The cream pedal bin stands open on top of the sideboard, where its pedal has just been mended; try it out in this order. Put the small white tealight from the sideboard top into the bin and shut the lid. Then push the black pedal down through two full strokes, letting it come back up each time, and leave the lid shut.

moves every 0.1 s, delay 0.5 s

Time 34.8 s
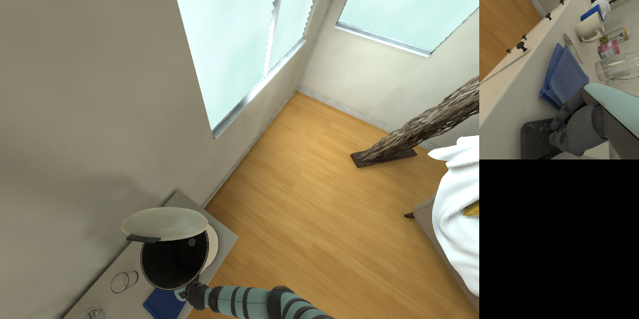C564 R434744204486589543421516441008t515538625i522566628m505556625r488556622l470557609e530648206

R500493500i499488498
Ri499489498
R500504500i499492498
R500508500
R499510500
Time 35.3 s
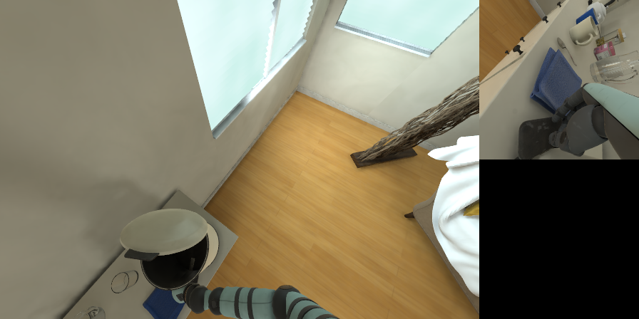C564 R434737204486589543421516441009t515539625i522569628m505556625r488556622l470557609e535649207

R500511500
R500511500
R502512500
R504515502
R506518503i501509503
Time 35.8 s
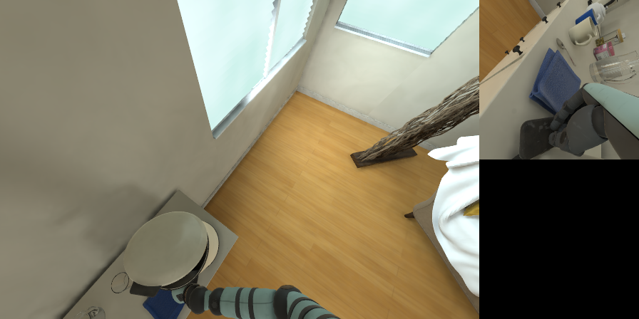C564 R434739204486589543421516441002t515539625i521556626m505556625r488556622l470557609e533648206

R507518504i501511504
R508517504i501513505
R507516504i501514505
R507515503i501515505
Ri501516505
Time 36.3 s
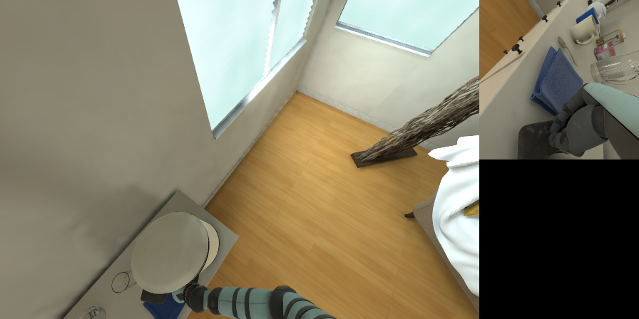C564 R432742203485589543421515441000t515537625i521547622m505556625r488556622l470557609e530648206

R505507502i501516505
R505502502i501517505
R505497502i502518505
R503492500i501517504
R500488500
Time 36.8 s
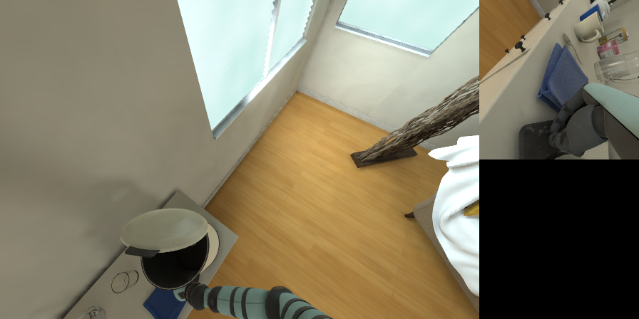C564 R433746204485589543421515441000t515538625i521550623m505556625r488556622l470557609e528648206

R500486500i500502501
R500486500i500498500
R500487500i500495500
R500489500
R500494500i499491498
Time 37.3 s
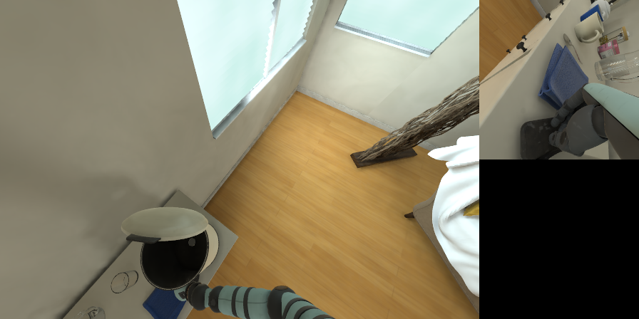C564 R434743204486589543421516441008t515538625i522567628m505556625r488556622l470557609e531648206

R500498500
Ri499494498
Ri500497499
Ri500498499
hold
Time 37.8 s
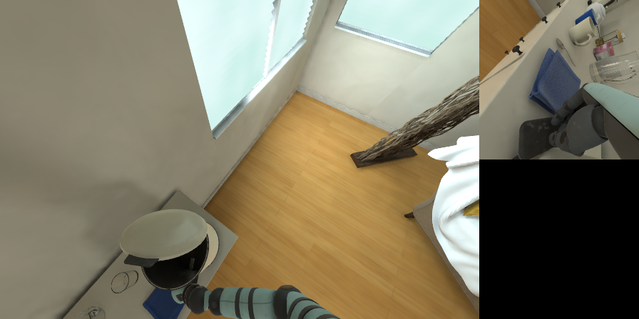C564 R434736204486589543421516441006t515539625i522564628m505556625r488556622l470557609e535649207

Rt500499500r500501500
R501495497500499500500t500495500i500504500m500504501r500504500l499504500
R504488492500497500500t500492500i501508500m500507501r499508500l499507500
R511481481501493500500t500490500i501510500m500510500r499509499
R519477470501489500500t500489500i501511500m500511500r499509499l498508500
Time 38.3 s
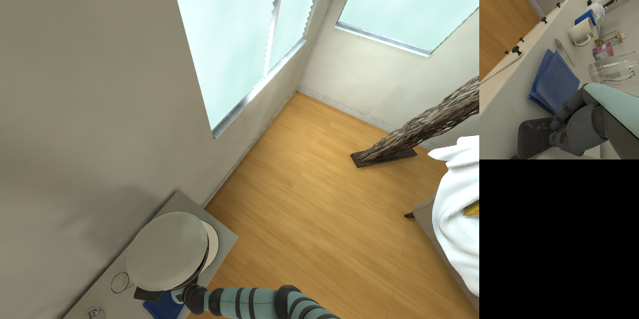C564 R434736204486589543421516441002t515539625i521556626m505556625r488556622l470557609e535649207

R526475464501486500500t500488500i501511500m500511500r499510500l498510500
R530473464501485500500t500488500i501511500m500511500r499512500l498511500
R533471467500486500500t500488500i501511500m500511500r499513500l497513500
R535469472500488500500t500488500i501511500m500512500r499512500l497513500
R535465481499491500500t500488500i501511500m500512500r499512500l497512500
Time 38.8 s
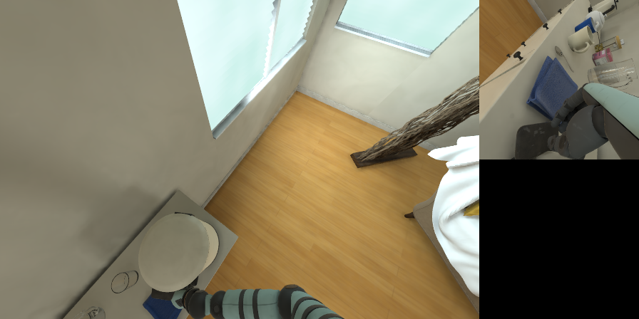C564 R438728196481589542427516433022t515528625i522566625m505566625r488565621l468565609e542649208

R532460491497495499500t500488500i501512500m500511500r499511500l498510499
R522461506495504498500t500489500i501511500m500511500r499511500l498508498
R511465519495512498500t500489500i501511500m500511500r499511500l498508497
R502475520496513498500t500489499i501509500m500511499r499511500l498509496
R499487515497509499500t500489498i501511499m500511499r499511500l498509496
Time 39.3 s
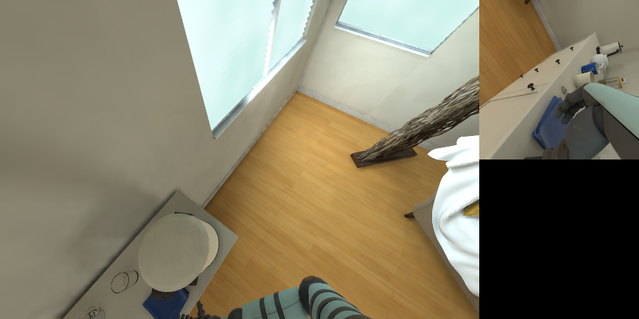C564 R454713180471588538445517418054t515512625i524581625m505582626r486582621l464583610e559646215

R497494508499505500500t500491498i501508499m500509500r499509500l499507497
hold
R499500500r500502500
hold
hold
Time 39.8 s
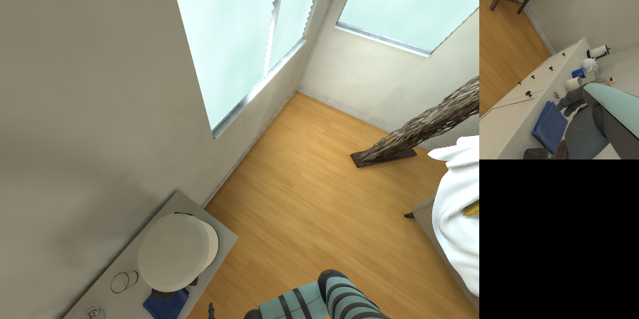C564 R463695185478592533436512425089t515495624i525599626m505599625r485600622l461597606e568644216

hold
hold
hold
hold
hold
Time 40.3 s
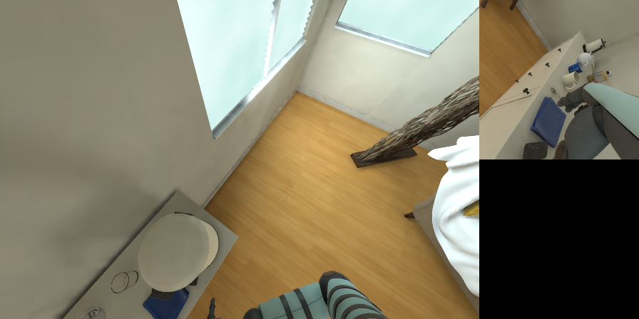C564 R463694186479592534433512426096t515487623i526605625m505606625r484607622l461601604e568644216

hold
hold
hold
hold
hold
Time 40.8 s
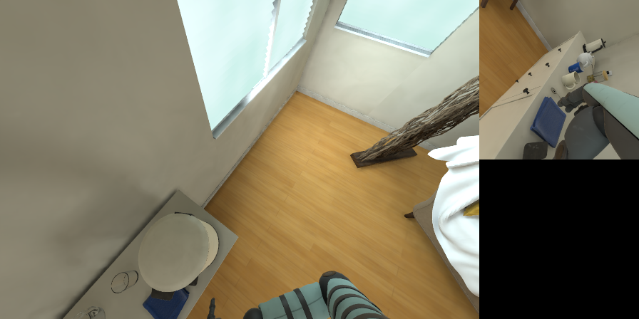C564 R463694186479592534433512426096t515487623i526605625m505606625r484607622l461601604e568644216

done
